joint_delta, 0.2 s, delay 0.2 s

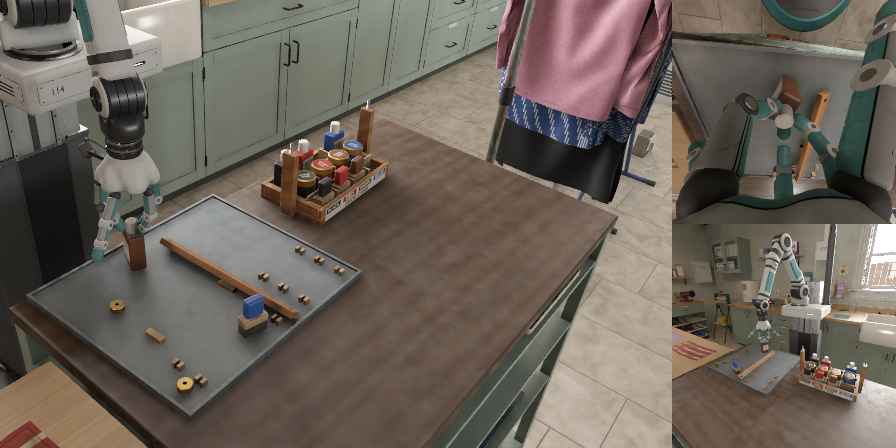R joints 17 25 134 0 22 -56, 412 -104 980, 0 0 -100, 77 64 0, 18, tips 0 -19 147, 112 -37 130, 10 14 147, -9 12 147, -112 -37 129. Torso joints 822. Base. Camera 1215 -725 1683, -43 70 -57, 82 57 9

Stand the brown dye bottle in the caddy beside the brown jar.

R480452509499541536483t500516491i490504508m492490493r506491493l510503508 B500500500
